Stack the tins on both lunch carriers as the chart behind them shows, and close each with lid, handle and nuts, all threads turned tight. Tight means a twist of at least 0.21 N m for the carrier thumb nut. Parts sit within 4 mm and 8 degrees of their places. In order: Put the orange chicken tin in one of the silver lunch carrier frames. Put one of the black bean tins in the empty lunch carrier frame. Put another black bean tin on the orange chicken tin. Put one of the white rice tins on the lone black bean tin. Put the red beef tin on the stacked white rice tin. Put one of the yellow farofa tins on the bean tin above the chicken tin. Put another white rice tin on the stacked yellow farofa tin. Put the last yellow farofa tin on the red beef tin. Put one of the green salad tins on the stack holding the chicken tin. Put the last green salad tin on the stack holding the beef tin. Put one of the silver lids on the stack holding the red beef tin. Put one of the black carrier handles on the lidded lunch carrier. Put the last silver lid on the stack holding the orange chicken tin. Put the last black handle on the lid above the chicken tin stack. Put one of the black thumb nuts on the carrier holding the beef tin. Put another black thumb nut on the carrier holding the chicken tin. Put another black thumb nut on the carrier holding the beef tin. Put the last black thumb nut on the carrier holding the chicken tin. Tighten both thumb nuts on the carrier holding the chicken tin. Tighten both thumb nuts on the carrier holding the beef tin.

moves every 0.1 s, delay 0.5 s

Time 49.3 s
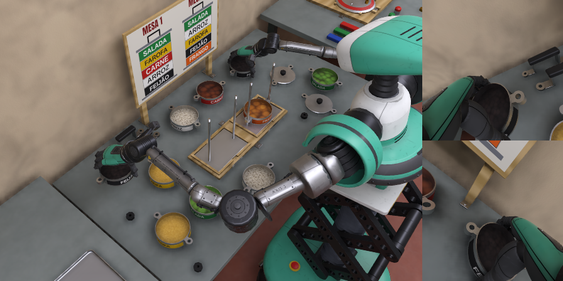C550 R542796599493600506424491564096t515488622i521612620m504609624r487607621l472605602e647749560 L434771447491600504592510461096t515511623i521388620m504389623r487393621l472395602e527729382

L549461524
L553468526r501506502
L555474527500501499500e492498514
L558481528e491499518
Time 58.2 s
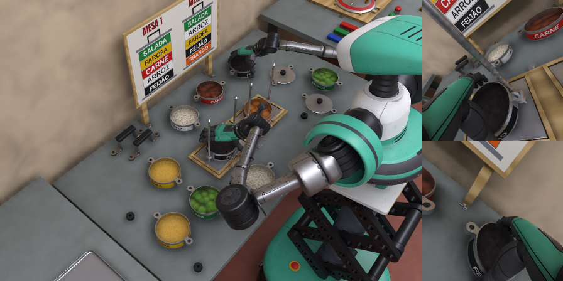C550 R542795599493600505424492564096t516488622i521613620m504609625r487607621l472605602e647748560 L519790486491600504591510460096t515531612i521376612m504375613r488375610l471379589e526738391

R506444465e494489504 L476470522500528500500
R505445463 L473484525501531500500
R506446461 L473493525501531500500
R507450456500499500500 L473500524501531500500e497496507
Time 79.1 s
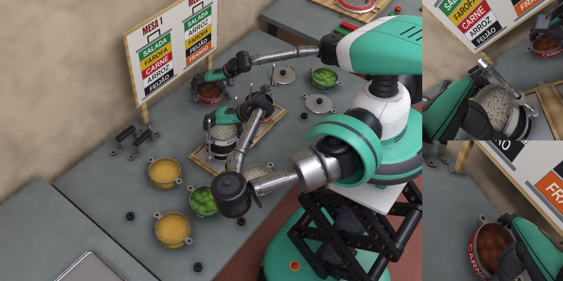C550 R508795558491600502405491529096t515469612i521624612m504625613r487625610l471621589e620735554 L519769487489599504591512461096t515510623i522390621m504390625r488394622l472398603e522726393

L501505500
L501505500
L500505500
L501505500
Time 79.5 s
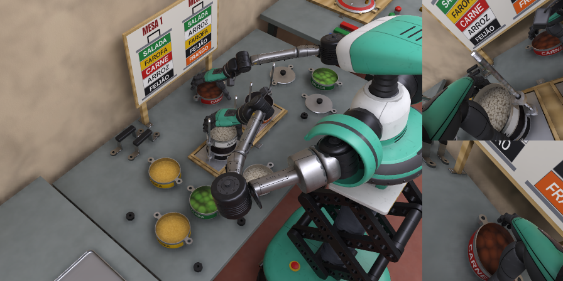C550 R508795559491600502405491529096t515469612i521624612m504625613r487625610l471621589e620735554 L519771487489599504591512461096t515511623i522390621m504390625r488394622l472398603e522727393

L501505500
L501505500
L500505500
L500505499
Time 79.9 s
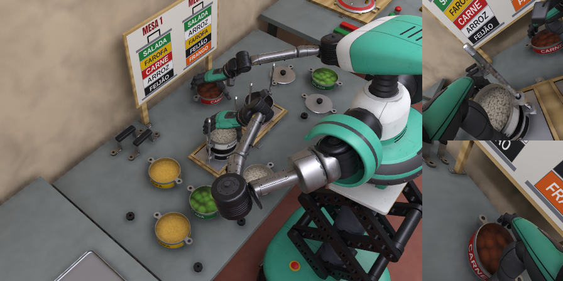C550 R508795558491600502405491529096t515469612i521624612m504625613r487625610l471621589e620735554 L519774487489599504591512461096t515510623i522390621m504390625r488394622l472398603e522728393

L501505499t498491501i499510503r501508502
L501505500
L501505500
L500504500
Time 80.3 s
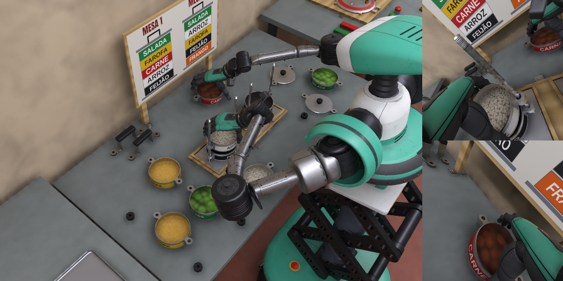C550 R508795558491600502405491529096t515469612i521624612m504625613r487625610l471621589e620735554 L519776487489599504591512461096t515510623i522390621m504390625r488394622l472398603e523729393

hold
L500499500
hold
hold
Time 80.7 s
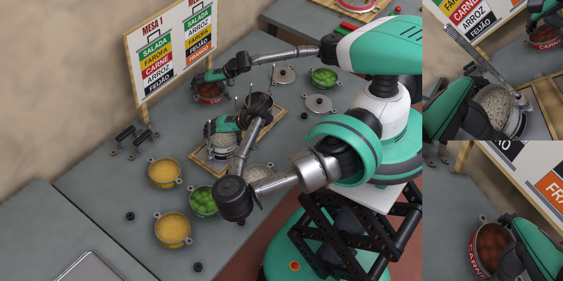C550 R508795558491600502405491529096t515469612i521624612m504625613r487625610l471621589e620735554 L519779487489599504591512461096t515510623i522389621m504390625r488394622l472398603e523730393

hold
hold
hold
R500501500t500505503i500495504m500495504r500494504l501497503
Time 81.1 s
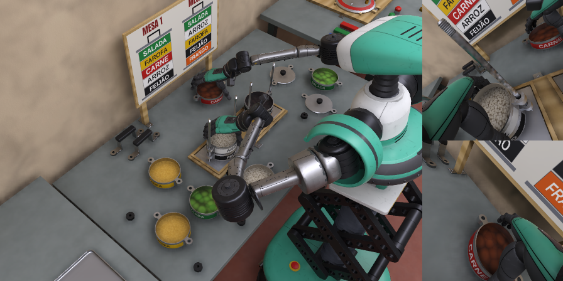C550 R508795558491600502405491529096t515469612i521624612m504625613r487625610l471621589e620735554 L519779487489599504591511461096t516510623i521389621m504390625r488394622l472398603e523730393

R499503500
Ri500495504m500495504r500494504l501497503
Rt500502501i500494504m500494504r500495504l500497503
Ri500494504m500494504r500495503l500496503 Lt496491501i499511503
Rt500502501i500494504m500494504r500495503l500496504
Rt500503502i500499500m500495503r500495503l500496503
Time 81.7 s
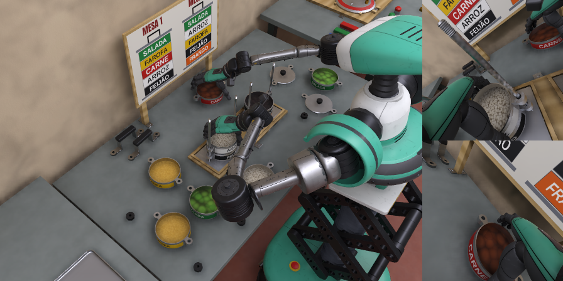C550 R508795559491600502405491529096t515470613i521623613m504624614r487624611l471620589e620735554 L519779487489599504591512461096t516510623i521389621m504390625r488394622l472398603e523730393

Rt500504502i500501499m500494503r500496503l500496504
Rt500504503m500494503r500495503l500495503
Rt500504502m500495502r500495503l500495504
Rt500504502m499500500r500494502l500495504
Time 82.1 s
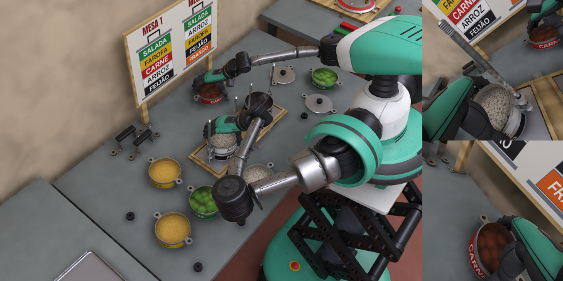C550 R508796559491600502405491529096t515475615i521616618m504616620r487616616l472615594e620735554 L519779487489599504591512461096t516510623i521390621m504390625r488394622l472398603e523730393

Ri500498501m500499500r500498501
Rt500509503i500495502m500496501r500499500
Rt500515504i500492503m500494501r500498501
R500500500t500516504i500492503m500493501r500497501
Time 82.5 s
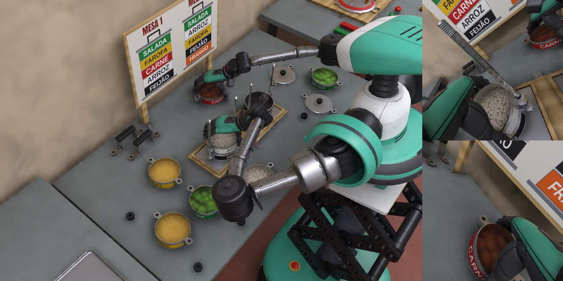C550 R508796558491600502405491529096t515479618i521616618m504609624r487610620l472610598e620735554 L519779487489599504591512461096t515510623i521390621m504390625r488394622l472398603e523730393

Ri500492503m500491502r501495501l500499500
Rt499510502m500490502r501494501
Rt498510502
Rt497510502
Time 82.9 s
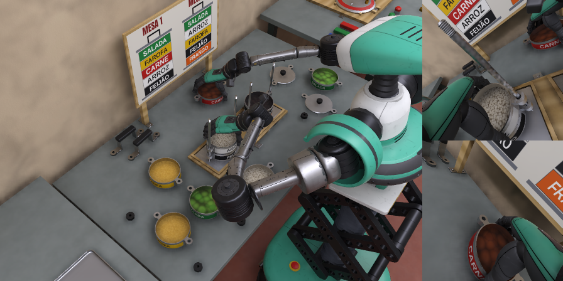C550 R508796558491600502405491529096t515483620i521614619m504609624r487607622l472605602e620735554 L519779487489599504591512461096t515510623i521390621m504390625r488394622l472398603e523730393

L500500500t498496501i500505502m500505501r501504501
Lt501500500i500500501m500500501r500500501
L500501500t500501500i500499500m500499500r500499500l500499500
Lt500501500i500500499m500499499r500499499l500498499
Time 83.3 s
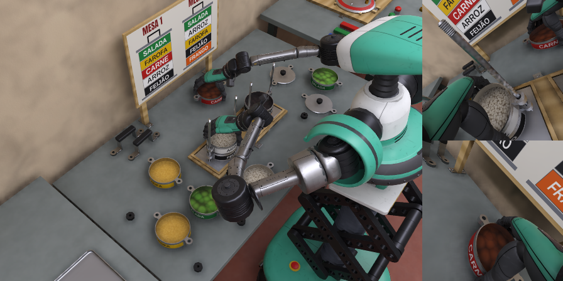C550 R508796559491600503405491529096t516489622i521612620m504609625r487606622l472603602e620735554 L519779487489599504591512461096t515510623i521390621m504390625r488394622l472398603e523730393

Rt496509502m501490501r501494502 L500495499t499501500i500499498m500498498r500498498
L500486499t500501500i500498498m500497498r500497498l500497498
R500500500500501499500 L500470500t499507497i500490493m500493494r500492495l500492495
L500454500t499513493i500485489m500490491r500489493l499487490
L499442500t499516490m500488489r500488492
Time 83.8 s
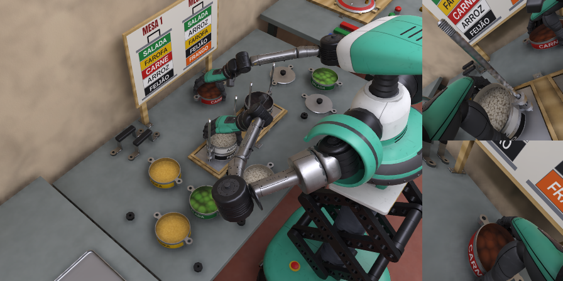C550 R508796558491600502405491529096t516489622i521612620m504609625r487606621l472604602e620735554 L519780487489599504591512461096t516513622i522387620m504389625r487392622l472397603e523730393

L499438499500501500500t500511493i499493495m500493495r500491494e495477503
R504497498500499500500 L498438495500504499500t498504496i499497498m500498499r500495496l499495495
R509490493 L494439488500507500500t500501499
R513478486500498500500 L488452475500513499500i500501500
